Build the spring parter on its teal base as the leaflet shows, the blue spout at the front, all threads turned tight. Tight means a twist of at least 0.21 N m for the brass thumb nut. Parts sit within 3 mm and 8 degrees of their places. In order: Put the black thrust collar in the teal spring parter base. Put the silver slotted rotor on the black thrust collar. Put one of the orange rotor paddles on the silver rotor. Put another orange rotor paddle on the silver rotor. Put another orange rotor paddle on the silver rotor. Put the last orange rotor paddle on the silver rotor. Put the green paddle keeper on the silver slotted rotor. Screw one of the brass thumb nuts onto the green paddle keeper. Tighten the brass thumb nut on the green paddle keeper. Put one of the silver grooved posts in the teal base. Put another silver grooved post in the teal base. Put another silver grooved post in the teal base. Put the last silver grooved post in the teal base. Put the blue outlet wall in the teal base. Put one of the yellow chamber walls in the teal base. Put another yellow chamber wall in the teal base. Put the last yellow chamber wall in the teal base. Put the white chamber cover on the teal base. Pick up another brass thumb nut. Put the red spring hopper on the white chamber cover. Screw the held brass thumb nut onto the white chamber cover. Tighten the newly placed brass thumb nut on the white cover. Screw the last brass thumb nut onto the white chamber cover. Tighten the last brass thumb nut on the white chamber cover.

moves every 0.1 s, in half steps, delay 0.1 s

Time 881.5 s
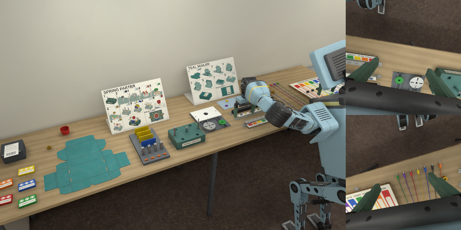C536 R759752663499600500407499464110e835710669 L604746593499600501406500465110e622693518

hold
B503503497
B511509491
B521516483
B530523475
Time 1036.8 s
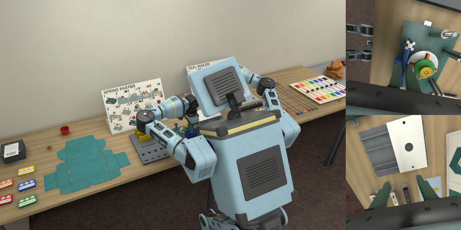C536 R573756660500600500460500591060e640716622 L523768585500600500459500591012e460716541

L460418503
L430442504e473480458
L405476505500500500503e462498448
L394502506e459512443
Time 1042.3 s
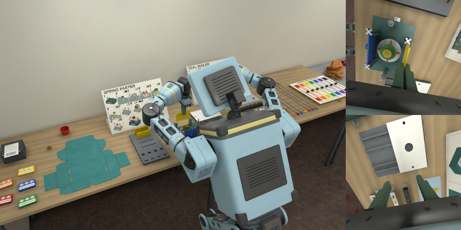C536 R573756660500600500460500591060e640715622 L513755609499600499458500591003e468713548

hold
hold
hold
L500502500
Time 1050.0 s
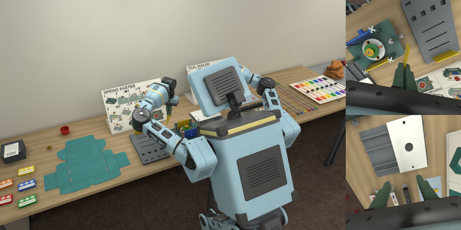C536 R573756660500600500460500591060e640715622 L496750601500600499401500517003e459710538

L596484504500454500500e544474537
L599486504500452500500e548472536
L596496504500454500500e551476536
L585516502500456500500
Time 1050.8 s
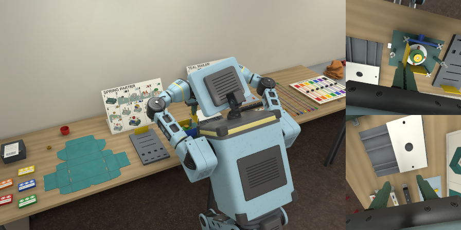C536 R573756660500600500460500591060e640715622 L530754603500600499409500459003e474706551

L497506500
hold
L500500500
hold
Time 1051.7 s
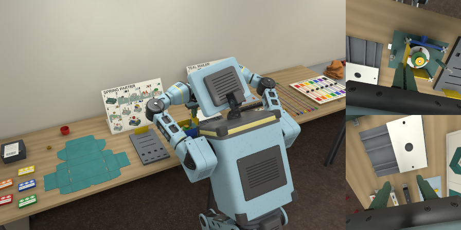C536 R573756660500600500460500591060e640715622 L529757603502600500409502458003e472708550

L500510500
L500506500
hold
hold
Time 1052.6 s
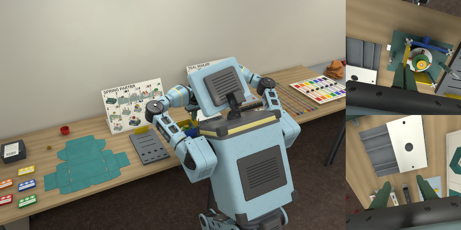C536 R573756660500600500460500591060e640715622 L529764603502600500409502458003e471711551

L500536500
L500524500
L500512500
L500506500
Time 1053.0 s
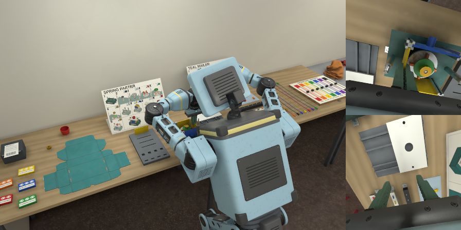C536 R573756660500600500460500591060e640715622 L529772603502600500409502458003e471715552

hold
hold
L500500500500500500510
L500500500500500500509
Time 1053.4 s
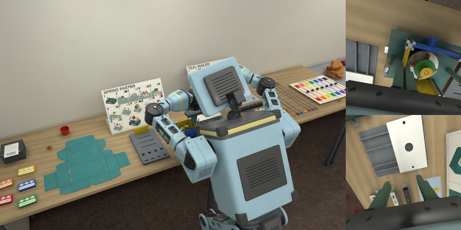C536 R573756660500600500460500591060e640715622 L529772603502600500409502458011e471715552

hold
hold
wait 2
L500476500
L494448499500504500500
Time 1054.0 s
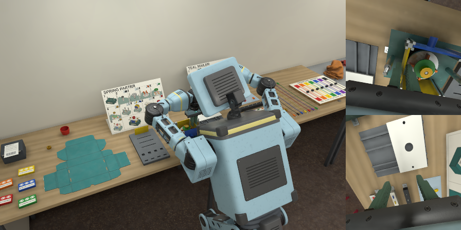C536 R573756660500600500460500591060e640715622 L529770603502600500409502458012e471714551

L478432502500516500500
L455434504500528500503e484470477
L426466506500542500500
L405500508500550500500
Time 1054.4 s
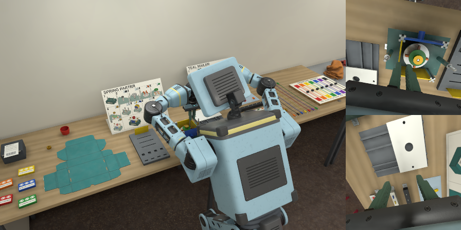C536 R573756660500600500460500591060e640715622 L522758603502600500404502473015e467709547

L396520510500554500500
L396524510500554500500
L398524508500554500500e465522469
L396524510500554500500e469516466
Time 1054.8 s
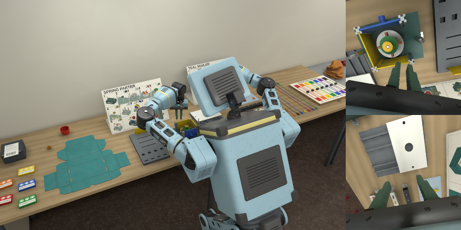C536 R573756660500600500460500591060e640715622 L500762605502600500401502512015e458716539

L396524510500554500500
L398524508501554502500
L398524508501554502500
L396524510500554500500
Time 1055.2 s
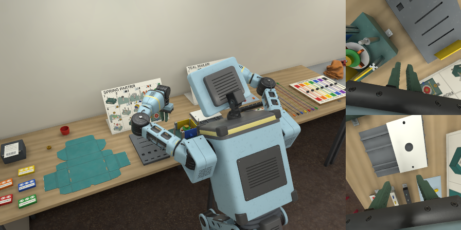C536 R573756660500600500460500591060e640715622 L477767606501600500414501551015e453720533

L397524511500554500500
L399524510501554502500e495510496
L403524509501552502500e499506498
L412526507501548502500
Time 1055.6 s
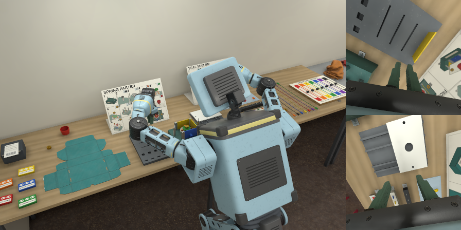C536 R573756660500600500460500591060e640715622 L451773608501600499445501583015e451724532

L444530506501532502500
L478530504501516502500
L497518502
hold
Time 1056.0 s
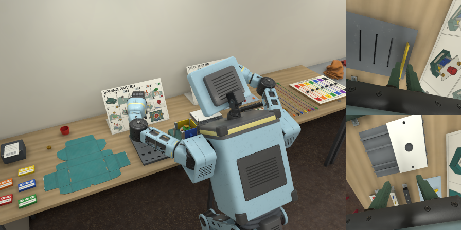C536 R573756660500600500460500591060e640715622 L443779609500600500459500591015e452727532

hold
hold
L500514500
L500528500
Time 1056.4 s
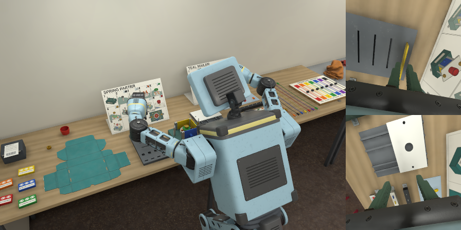C536 R573756660500600500460500591060e640715622 L444780609500600500459500591015e451727532

L500532500
L501524502
L501512502
hold
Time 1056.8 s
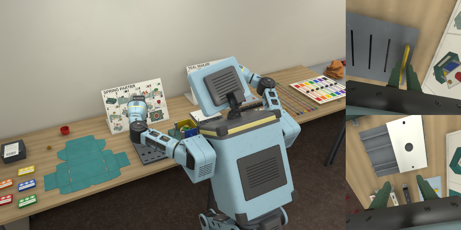C536 R573756660500600500460500591060e640715622 L444785609500600500458500591015e451730533

hold
L500500500500500500485
hold
hold
hold
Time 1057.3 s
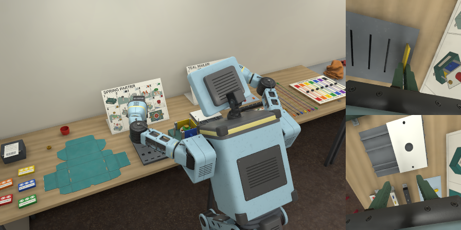C536 R573756660500600500460500591060e640715622 L444785609500600500458500591003e451730532

L500500500
hold
hold
L500474500
L502446499500496500500
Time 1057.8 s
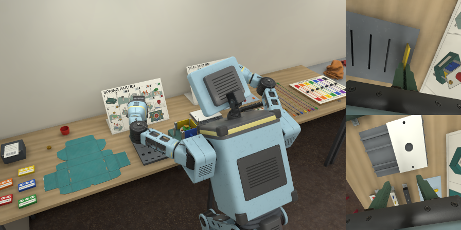C536 R573756660500600500460500591060e640715622 L444783609500600500458500591003e451729532

L509418498500476500500e503460500
L521406494500454500500e502454496
L541408488500444500500e501454489
L561418483498440501500
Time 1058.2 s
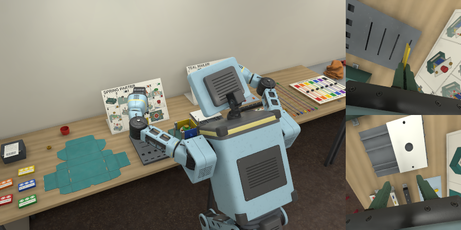C536 R573756660500600500460500591060e640715622 L449764608500600501434500575003e452719531

L576438477498442501500
L589450474500442500500
L595464472500440500500
L598472472500440500500e505476496
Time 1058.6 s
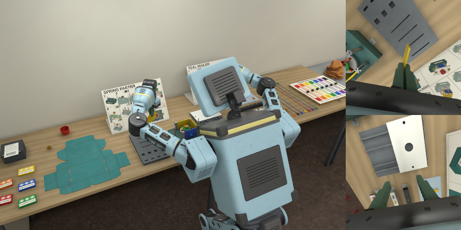C536 R573756660500600500460500591060e640715622 L467753603499600500408499539003e452714529

L599478471499440498500e508474501
L602480472499440498500e512478509
L602482472499442498500e515478513
L602490472499442498500e519474515
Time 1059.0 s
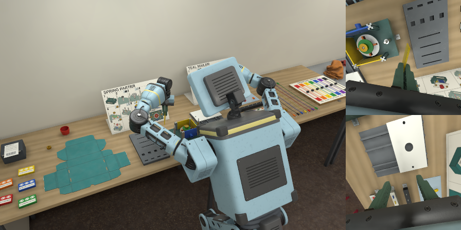C536 R573756660500600500460500591060e640715622 L492747596500600499401500490003e454708530

L592510475500442500500
L574530478500448500500
L543540487499466498500
L515538496499486498500
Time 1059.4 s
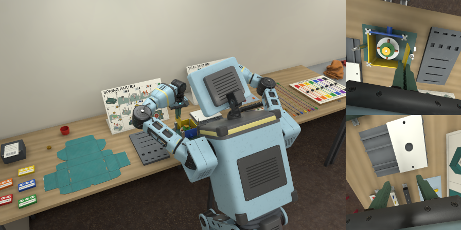C536 R573756660500600500460500591060e640715622 L506753592500600499408500460003e457707534

L503522500
L500508500
hold
hold
L497500500502498499500
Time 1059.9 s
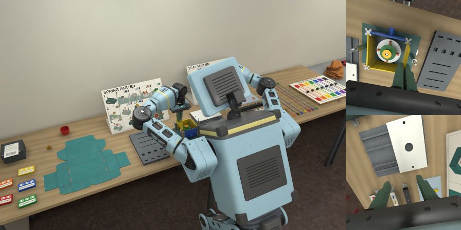C536 R573756660500600500460500591060e640715622 L506756592501600499409500459003e457708534

L497504500503498498500
L499508498
L499510498
L500510500
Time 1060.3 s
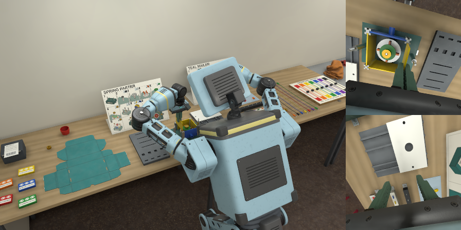C536 R573756660500600500460500591060e640715622 L506757592502600500409502458003e455709533

L500510500
L500508500
hold
hold
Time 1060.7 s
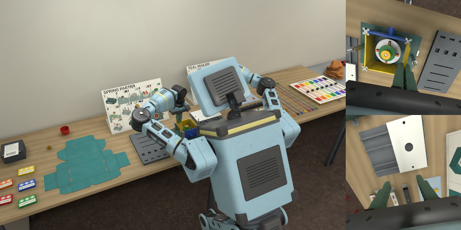C536 R573756660500600500460500591060e640715622 L506759592502600500409502458003e455710533

L500500500
hold
L500510500
L500530500
L500544500
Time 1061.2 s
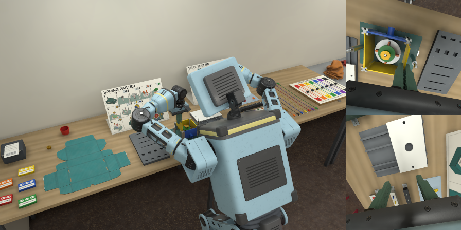C536 R573756660500600500460500591060e640715622 L506762592502600500409501458003e455712533

L500548500e494516499
L500542500
L500530500
L500518500
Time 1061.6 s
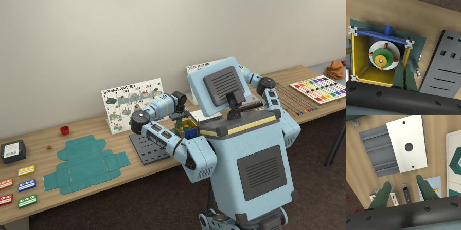C536 R573756660500600500460500591060e640715622 L506771592502600500409501458003e454715534

L500508500
L500504500
hold
hold
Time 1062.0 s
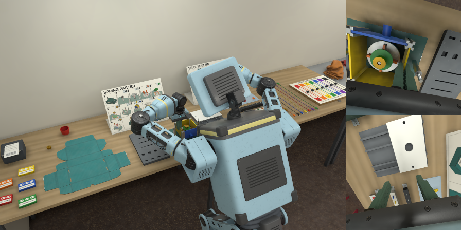C536 R573756660500600500460500591060e640715622 L506772592502600500409502458003e454716534

L500502500500500500510
L500502500500500500509
hold
hold
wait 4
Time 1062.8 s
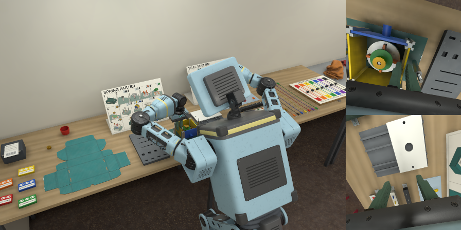C536 R573756660500600500460500591060e640715622 L506772592502600500409502458012e454716534

hold
hold
R488514494 L500474500
R473530488 L497448500
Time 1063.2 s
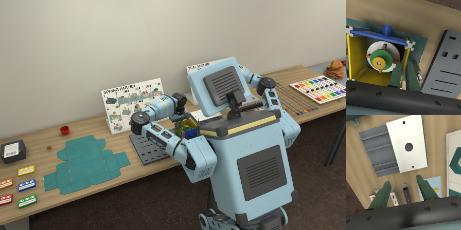C536 R572757659500600500460500591060e639716622 L506770592502600500409501458012e454715534

R458548482 L489426499
R450560478 L475422494e498466481
R453574478 L443446486e481478459
R460580481 L412480477e466502443
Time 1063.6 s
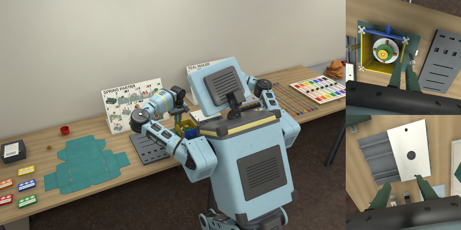C536 R563770655500600500460500591060e633722623 L499755590501600501409502458012e453709528

R473576488 L399500474e463516440
R485572494 L399504474e468514439
R497554500 L402504475500500503500
R500534500 L402502475
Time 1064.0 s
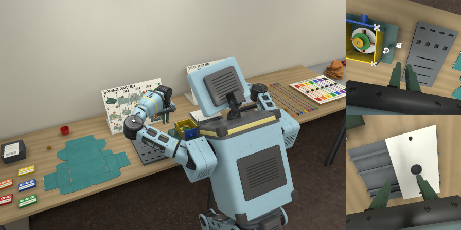C536 R559784653500600500460500591060e631729624 L479756585501600500409502458012e445713514

R500516500 L403502476
L412502477
L434502483
L457500490
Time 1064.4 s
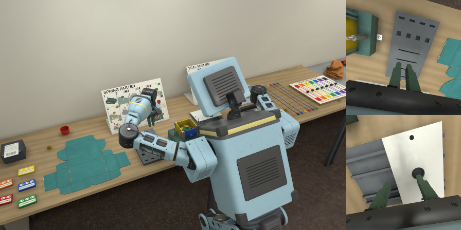C536 R559787653500600500460500591060e631730624 L459756579501600501409501458012e442716505

L481500495
hold
L500500500
hold
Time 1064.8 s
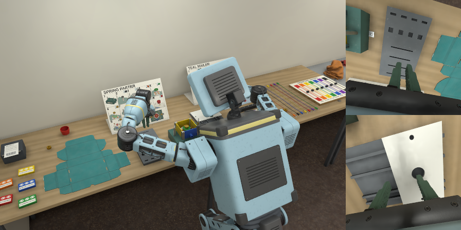C536 R559787653500600500460500591060e631730624 L455756578500600500409500458012e442717504

R500502500
R499518498502498499500
R496536498
R497538500500498500500
R500530500
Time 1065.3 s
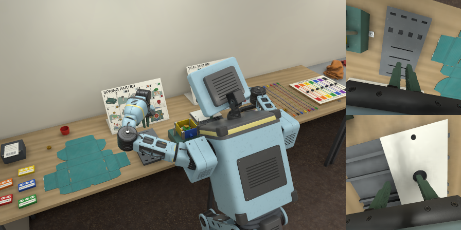C536 R558794653500600500458500591060e630733624 L455756578500600500409500458012e442717504

R500518500
hold
hold
hold
R500500500500500500471
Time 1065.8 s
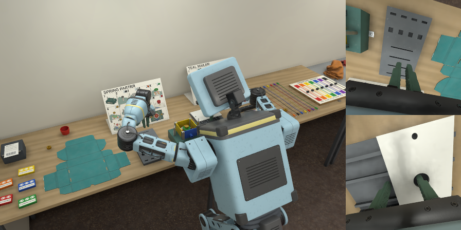C536 R558795653500600500458500591059e630734624 L456756578500600500409500458012e442717504

hold
hold
hold
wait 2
R500474500 L509486493504500492500
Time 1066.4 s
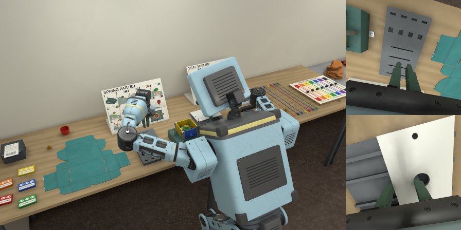C536 R558795653500600500458500591044e630734624 L456756578500600500409500458012e442717504

R499446498 L520470487507500482500e497492477
R498416494 L533460474509500475500
R495404486e496450498 L540462467512500473500
R484398477e495442494 L534470471510500477500
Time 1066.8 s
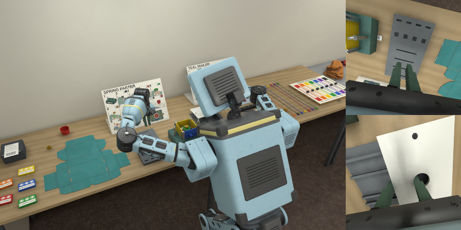C536 R558779652500600500458500591044e630726624 L462749574516598508411518459012e440716497

R474408460 L521480481506500485500
R466426443 L511490491504500492500
R458444429
R450462420
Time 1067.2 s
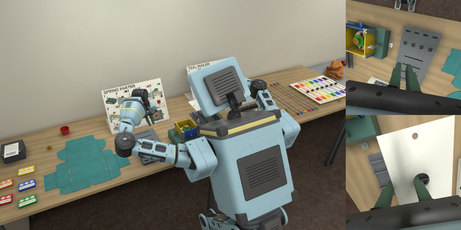C536 R551763639500600500458500591044e626717622 L465746571523597511412526460012e440717493

R448478414
R446488410
R446494410
R447496412
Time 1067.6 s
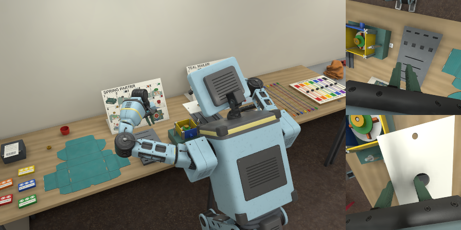C536 R541759622500600500458500591044e616714620 L465746571524597511412526460012e440717493

R447496412
R446494410
R446496410e438484472
R448498414
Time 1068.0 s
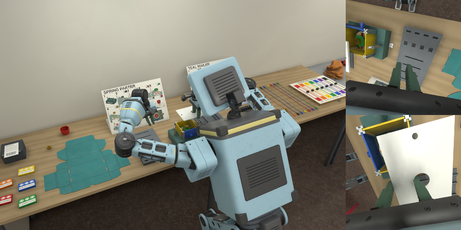C536 R529758602500600500458500591044e603712614 L465746571523597511412526460012e440717493

R453502423 L500498500
R470510448
R485518474
R494514492
